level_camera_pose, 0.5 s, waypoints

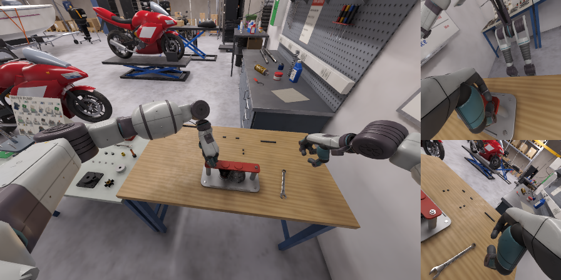R 425 490 387, 1 100 0, -14 0 99, 8, tips 24 38 133, 26 78 135, 9 54 93. L -7 554 414, 1 100 1, -51 -1 86, 0, tips 24 -43 133, 27 -71 136, 9 -56 79. Base. Camera 670, 0 70 72, 100 0 0
R606623347501600500486500599008t500500500i500500500m500500500 L498638353501600501449499586000t500500500i500500500m500500500 B500500500

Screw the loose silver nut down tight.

R606623347501600500486500599009m500500499 L498639353500600500468500595000t502491495i501508496
